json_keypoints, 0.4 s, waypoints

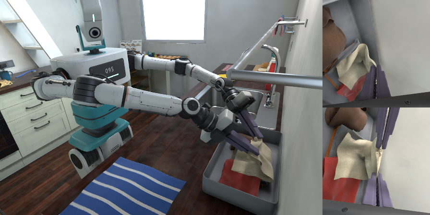R 785 -8 1027, 76 29 -58, 60 2 80, 3. L 782 86 1029, 68 -54 -49, 59 1 81, 4. Base. Camera 823 -566 1444, -52 73 -44, 83 55 -6
{"right": {"points": [693.7, -43.2, 1096.3, 778.7, -8.6, 1018.2, 792.2, -8.1, 1036.3]}, "left": {"points": [700.2, 150.3, 1087.8, 789.0, 85.7, 1038.1, 775.1, 85.5, 1019.1]}, "base": [0.0, 0.0, 0.000]}

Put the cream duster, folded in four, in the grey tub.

{"right": {"points": [688.0, -43.7, 1093.4, 771.8, -9.6, 1013.9, 784.2, -9.1, 1029.8]}, "left": {"points": [693.1, 151.1, 1083.3, 780.1, 86.0, 1031.2, 766.7, 85.7, 1013.9]}, "base": [-0.1, -0.1, 0.000]}
